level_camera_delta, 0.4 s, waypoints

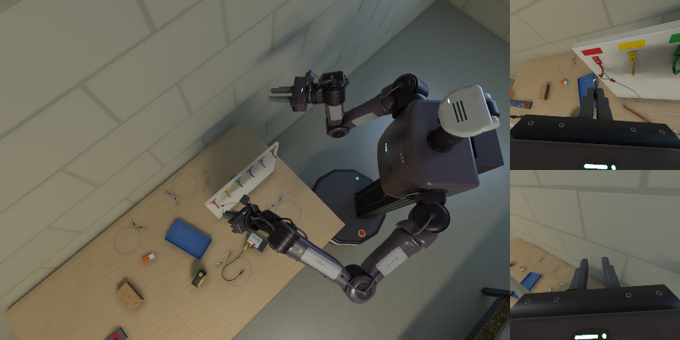R 60 892 549, -92 34 19, 20 0 98, 22. L -109 1051 150, -72 66 22, 62 45 65, 5. Base. Camera 2186, -1 96 29, 100 1 0

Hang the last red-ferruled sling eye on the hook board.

R500500500 L490503510500500500495 B500500500
